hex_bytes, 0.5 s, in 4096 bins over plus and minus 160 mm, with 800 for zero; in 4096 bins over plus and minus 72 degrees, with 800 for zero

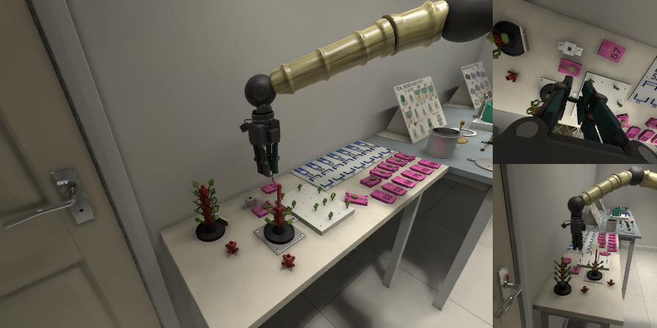R 42 346 635, 5 100 -6, 82 -1 57, 19. Camera 506, -3 46 89, 100 7 0

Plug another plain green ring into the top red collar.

60F549983806682800FF1
